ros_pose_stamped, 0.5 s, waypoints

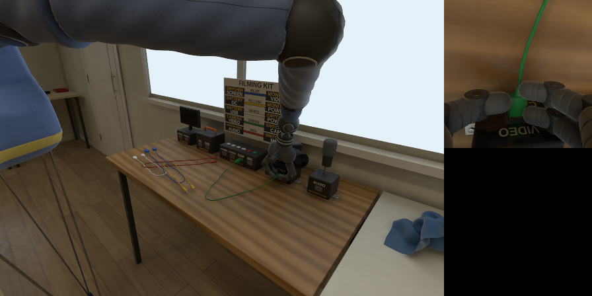R 683 -669 37, 21 14 -97, 29 94 20, 10, tips 0 -19 160, 15 10 161, -15 17 162. Base. Camera -228 -840 540, 84 39 -38, 42 -91 -1
pose: {position: {x: 0.6827, y: -0.6694, z: 0.0369}, orientation: {x: 0.157, y: 0.979, z: 0.086, w: 0.095}}
gripper: {position: 0.0096}
thumb: {thumb_x: 0.0000, thumb_y: -0.0187, thumb_z: 0.1596}
index: {index_x: 0.0152, index_y: 0.0098, index_z: 0.1614}
middle: {middle_x: -0.0152, middle_y: 0.0169, middle_z: 0.1616}
base: {forward: 0.0000, left: 0.0000, turn_left: 0.000}

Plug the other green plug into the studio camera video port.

pose: {position: {x: 0.6967, y: -0.6742, z: 0.0384}, orientation: {x: 0.159, y: 0.979, z: 0.086, w: 0.097}}
gripper: {position: 0.0000}
thumb: {thumb_x: 0.0000, thumb_y: -0.0008, thumb_z: 0.1486}
index: {index_x: 0.0152, index_y: -0.0043, index_z: 0.1533}
middle: {middle_x: -0.0152, middle_y: -0.0002, middle_z: 0.1525}
base: {forward: 0.0001, left: 0.0000, turn_left: 0.000}
